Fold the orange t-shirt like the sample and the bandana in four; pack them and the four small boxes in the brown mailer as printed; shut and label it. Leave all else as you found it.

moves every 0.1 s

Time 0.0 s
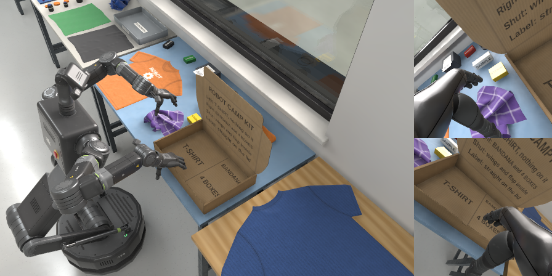C547 R461809485500600500578500562096t515488623i521606624m504606625r487607622l472604602e386754417 L449808583500600500422500438096t515512623i521394624m504394625r487393622l472396602e378770628

R499499501 L499499501
L505497509497499498500
L513494521492498495500
L518492530489497493500
L520492532488497492500
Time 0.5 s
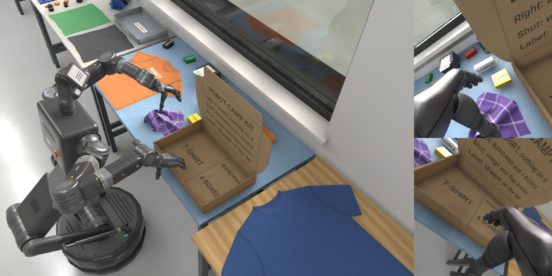C547 R461809486500600500578500562096t515488623i521606624m504606625r487607622l472604602e386754417 L456805592507599488424498435096t515512623i521394624m504394625r487393622l472396602e375773632

L520492531488497492500
L520492531488496492500
L520492531488496492500e492509510
L520492532488497492500e493508508
L520492531488497492500e495509506
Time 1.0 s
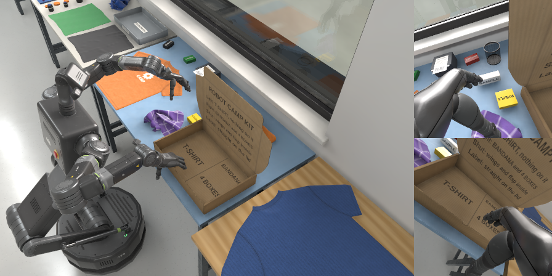C547 R461808486500600500578500562096t515488623i521606624m504606625r487607622l472604602e386754416 L468801608522592467427493432096t515512623i521394624m504394625r487393622l472396602e370779639

L520492531488497492500
R499499500 L519493530488497492500
L519492530488496492500
L520492531488496493500
L520493531488496492500
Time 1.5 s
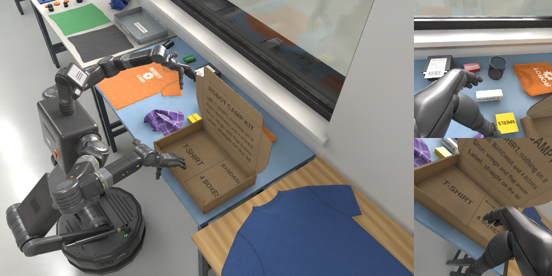C547 R461808486500600500578500562096t515488623i521606624m504606625r487607622l472604602e386754416 L480797624536579450430487430096t515512623i521394624m504394625r487393622l472396602e370784639

L520493530488496492500
L520493530488497492500
L520492530488497492500
L520492529489496492500
L514494521492497494500
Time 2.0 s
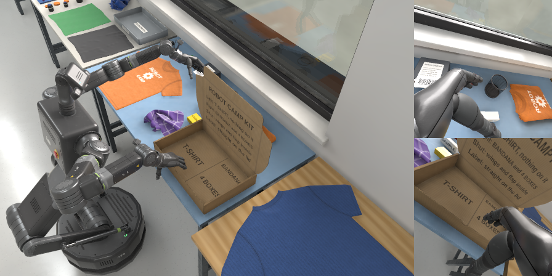C547 R461809486500600500578500562096t515488623i521606624m504606625r487607622l472604602e386754416 L491793639549560437432481429096t515512623i521394624m504394625r487393622l472396602e377784632

L506497510
hold
L498497500
L498498500500499500500
hold
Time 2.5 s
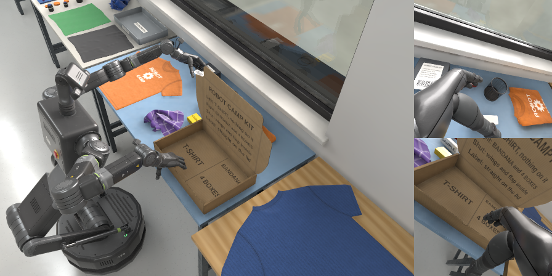C547 R461809486500600500578500562096t515488623i521606624m504606625r487607622l472604602e386754416 L492793640550559436432481429096t515512623i521394624m504394625r487393622l472396602e379783630

hold
B501503500
B502510499
B505519498
B507529497
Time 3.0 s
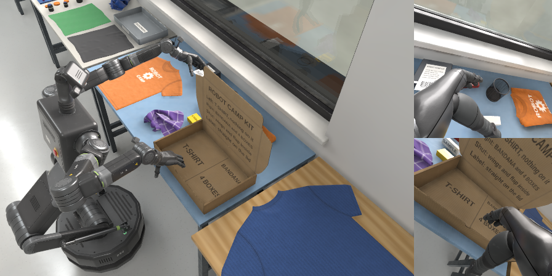C547 R458809490500600500579500562096t515488623i521606624m504606625r487607622l472604602e384754420 L490793644550559437432481429096t515512623i521394624m504394625r487393622l472396602e377783633

B509539496
B511546496
B513553495
B515559495
B515562494
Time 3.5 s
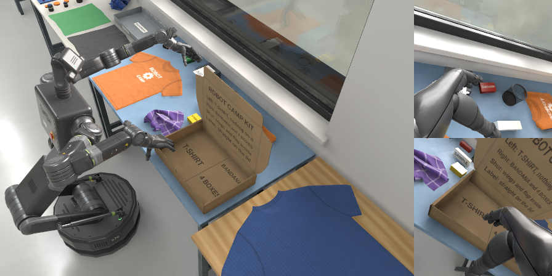C547 R446808514500600500580500560096t515488623i521606624m504606625r487607622l472604602e371754444 L480793668549559435431481430096t515512623i521394624m504394625r487393622l472396602e368783657

B516564494
B516567494
B516565494
B516564494
B515561494
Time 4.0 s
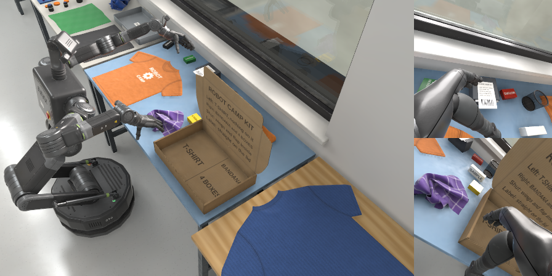C547 R431808545500600500581500558096t515488623i521606624m504606625r487607622l472604602e354754476 L469793698547559434429481432096t515512623i521394624m504394625r487393622l472396602e356783690

B513556494
B512550495
B510542496
B508534497
B506525498
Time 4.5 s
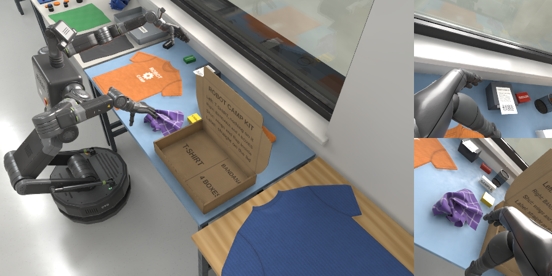C547 R420808566500600500582500557096t515488623i521606624m504606625r487607622l472604602e342754500 L461793718546559434428481433096t515512623i521394624m504394625r487393622l472396602e348783713

B504515499
hold
hold
hold
hold
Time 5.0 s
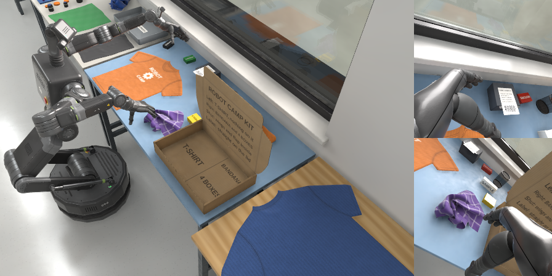C547 R420809567500600500582500557096t515488623i521606624m504606625r487607622l472604602e340754503 L461793719546559434428481433096t515512623i521394624m504394625r487393622l472396602e347783717

hold
hold
hold
hold
hold
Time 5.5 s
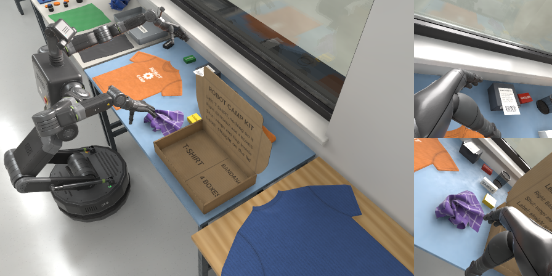C547 R420809568500600500582500557096t515488623i521606624m504606625r487607622l472604602e341754503 L461793720546559434428481433096t515512623i521394624m504394625r487393622l472396602e347783717

hold
R500499501
R503500502501500500500
R506500503502500501500e510509495
R508501504503500501500e514514494
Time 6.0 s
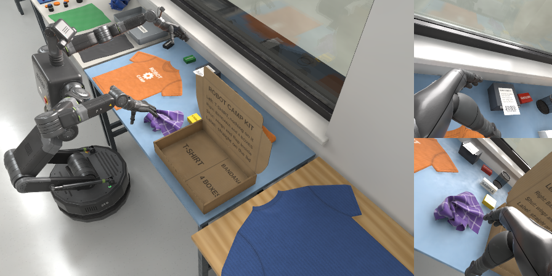C547 R422809569499600502582500557096t515488623i521606624m504606625r487607622l472604602e343755503 L461793720546559434428481433096t515512623i521394624m504394625r487393622l472396602e347783717

R511502505504500501500e517515494
R513503507504501501500e521516495
R515504509504501501500e525519495
R517505511505500502500e529521497 L498499501
R520506514505500502500e532523498
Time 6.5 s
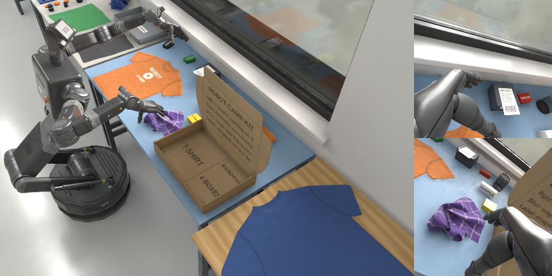C547 R431812573496599511582498556096t515488623i521606624m504606625r487607622l472604602e355765500 L461793720546559434428481433096t515512623i521394624m504394625r487393622l472396602e347783717

R522507517505500503500e536525501
R523508521505500503500e540525505
R524509525504500503500e542526508
R524509529504500503500e543525512
R524509533504500504500e545526517
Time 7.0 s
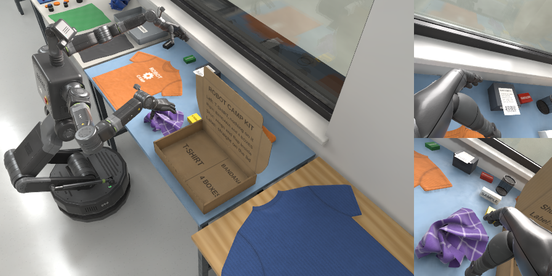C547 R444817587489598519583499556096t515488623i521606624m504606625r487607622l472604602e376778503 L461793720546559434428481433096t515512623i521394624m504394625r487393622l472396602e347783717

R524509537503499504500e546524522
R523508542501499503500
R521508547500499503500
R518506550500499502500e543516536
R515504553499499502500e540510540
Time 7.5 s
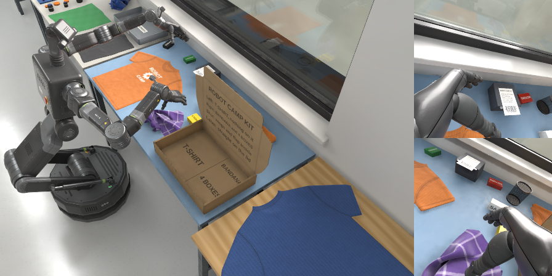C547 R456822611481596520581503558096t515488623i521606624m504606625r487607622l472604602e401790520 L461793720546559434428481433096t515512623i521394624m504394625r487393622l472396602e347783717

R513500554e537507544
R509501557497499500500e535506549
R506499557496499499500e531502551
R503496557496499498500e527498553
R499494556496499498500e522496552
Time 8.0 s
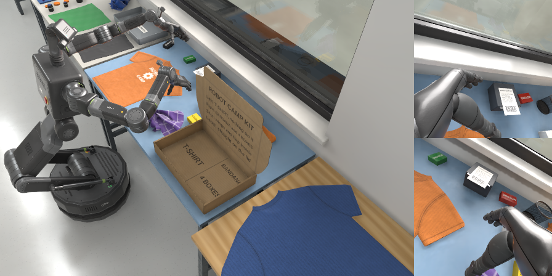C547 R460822642481597514580507559096t515488623i521606624m504606625r487607622l472604602e419792546 L461793720546559434428481433096t515512623i521394624m504394625r487393622l472396602e347783717

R496492554496500497500e517493551
R494491552496500496500e513491551
R492490549496500495500e509490549
R490489545496500494500e506490547
R489488542496501494500e503490545
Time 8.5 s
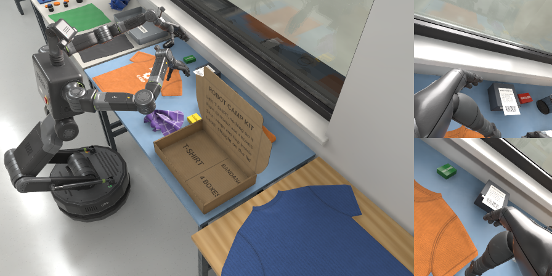C547 R457818668488599506581506559096t515488623i521606624m504606625r487607622l472604602e426787572 L461793720546559434428481433096t515512623i521394624m504394625r487393622l472396602e347783717

R489489536496501494500e500489539
R489489532497500495500e498489535
R489490528498501495500
R490491524499501495500
R491492519499500496500
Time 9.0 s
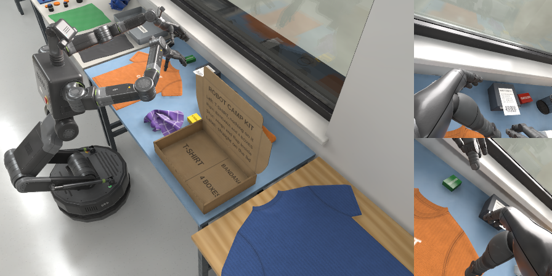C547 R452813683497600501582502558096t515488623i521606624m504606625r487607622l472604602e425781590 L461793720546559434428481433096t515512623i521394624m504394625r487393622l472396602e347783717

R493494514499500497500
R494495510499500498500
R496496505
R498498502500500499500
hold
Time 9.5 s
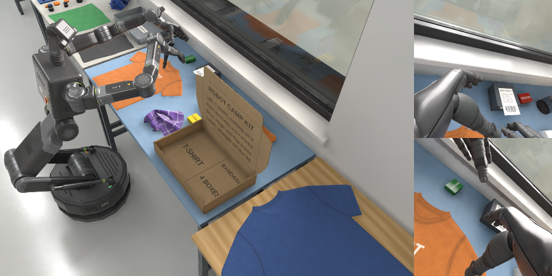C547 R451812687500600500582500557096t515488623i521606624m504606625r487607622l472604602e424780595 L461793720546559434428481433096t515512623i521394624m504394625r487393622l472396602e347783717

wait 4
R498498499
R498497499
hold
hold
hold
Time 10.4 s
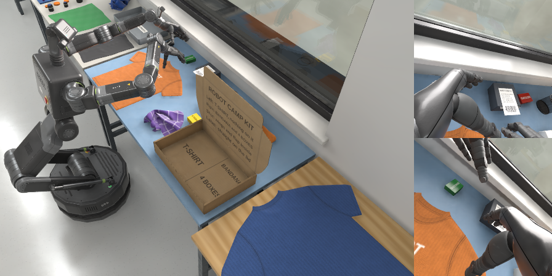C547 R451811687500600500582500557096t515488623i521606624m504606625r487607622l472604602e424780595 L461793720546559434428481433096t515512623i521394624m504394625r487393622l472396602e347783717

R499501500t500503501i500498501m500499500r500499500l500499500 L494499502502500501500t500497501i500502501m500501500r500501500l500501500
R499503501t500508502i500496501m500498500r500496500l500498501 L489499505505501502500t500491502i500504501m500503500r500504500l500503502
R499505502t500501500i500499500m500499500r500497500l500498501 L484500508508502504500t500499500i500501500m500501500l500502501
R499507503t500509502i500495501m500495500r500495500l500497502 L480501510510503505500t500490502i500506501m500505500r500506500l500504502
R500509503t500501500i500497500m500498500r500498500l500501500 L478502512511503506500t500499500i500503500m500502500r500502500l500501500
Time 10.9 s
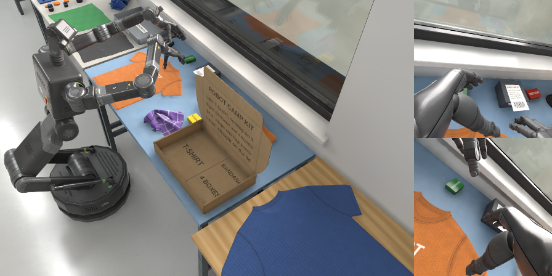C547 R451814688500600500582500557095t515493624i521602625m504604625r488602622l472602604e424781595 L455794724541568439427484433094t515506624i521398625m504396625r488398622l472400605e343783722

R500509504t500504500i500495500m500495500r500495500l500499501 L477504513512503507500t500496500i500506500m500505500r500505500l500501501
R500509504i500497500m500495500r500496500l500497502 L477507513513504507500m500505500r500504500l500501500
R500510503t500503500i500495500m500495500r500495500e499502505 L477509512513504507500t500497499i500505500m500505500r500505500l500503502
R500510503t500503500m500495500r500496500l500496502 L478512512513504507500t500496500i500504500m500505500r500505500l500501501
R500509504t500504500i500498500m500499500r500495500l500495502 L478513511513504507500t500495500i500506500m500505500r500505500l500503502
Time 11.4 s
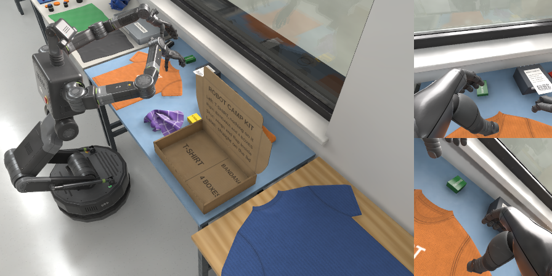C547 R451820690500600500582500558081t515498625i521594625m504597625r488596622l472597606e423783597 L443799731528585455425491435080t515500624i521407625m504404625r488405622l472404607e337783729

R500511503t500515501i500494501m500496500r500495500l500495502 L479516511514504507500t500495500m500505500r500505500l500502501
R501510503500501500500t500503500i500495500m500495500 L480516511514503507500t500495500i500506500m500505500r500505500l500504502
R501510503t500502500m500495500r500495500l500498501 L480517510513503507500t500495500m500505500r500505500l500503501
R500509503t500499499i500498499m500495500r500495500l500497500 L481518510513504507500t500495500i500506500m500505500r500505500l500504501
R500510503i500496500m500495500r500495500l500497500 L481520510513504508500t500496500m500505500r500505500l500506501e491502507
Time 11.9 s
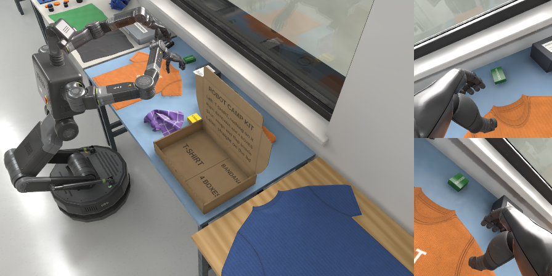C547 R452826692500600500582500557068t515506625i521588625m504590625r488588622l473589609e423786599 L432809739514596477422497438064t515493624i521415625m504412625r488413622l473409609e330786734

R500510504t500502499i500495500m500495500r500495500l500496500 L481521509513503508500t500496500i500506500m500505500r500505500l500507501e491501507
R500511503t500504500i500494500m500495500r500495500l500497500 L482521509513503507500t500496500m500505500r500505500l500506500
R501510503t500505500i500495500m500495500r500495500l500495500 L483522509512504506500t500496500i500505500m500505500r500505500l500505500
R501509503t500505500i500495500m500495500r500495500l500496500 L483524509509503505500t500496500m500505500r500505500l500504500
R500509503t500505500i500495500m500495500r500495500l500495500 L483526510505501503500t500496500i500504500m500505500r500505500l500504500
